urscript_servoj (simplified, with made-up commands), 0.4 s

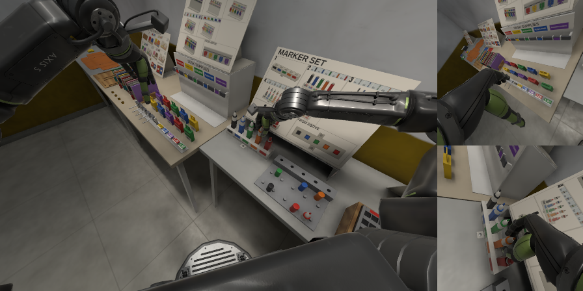R joints 111 64 -117 118 59 -63 71, 489 -284 110, -1 0 -100, 99 -14 -1, 26, tips 15 26 124, 24 67 125, 6 67 125, -10 42 63, -22 40 57. L joints 100 28 -70 90 -114 97 -123, 555 98 300, 0 0 -100, -100 0 0, 96, tips 15 12 123, 21 -106 124, 4 -106 125, -13 -107 122, -28 -104 102. Torso joints 377. Base. Camera 99 -18 523, 64 -14 -75, -21 -98 0
right: servoj([1.9335, 1.1129, -2.0361, 2.0609, 1.0279, -1.1063, 1.2456])
right: rq_move(185)
right: set_thumb([0.015, 0.026, 0.124])
right: set_index([0.024, 0.067, 0.125])
right: set_middle([0.006, 0.067, 0.125])
right: set_ring([-0.010, 0.042, 0.063])
right: set_little([-0.022, 0.040, 0.057])
left: servoj([1.7432, 0.4812, -1.2159, 1.5768, -1.9889, 1.6851, -2.1457])
left: rq_move(0)
left: set_thumb([0.015, 0.012, 0.123])
left: set_index([0.021, -0.106, 0.124])
left: set_middle([0.004, -0.106, 0.125])
left: set_ring([-0.013, -0.107, 0.122])
left: set_little([-0.028, -0.104, 0.102])
set_torso([0.377])
set_base([0.000, 0.000, 0.0000])

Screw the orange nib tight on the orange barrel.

right: servoj([1.9286, 1.2054, -2.0338, 1.9064, 1.5039, -0.7815, 0.2404])
right: rq_move(183)
right: set_ring([-0.010, 0.041, 0.066])
right: set_little([-0.021, 0.039, 0.060])
left: servoj([1.7408, 0.4819, -1.2175, 1.5782, -1.9909, 1.6832, -2.1449])
set_torso([0.379])
set_base([0.000, 0.000, -0.0003])
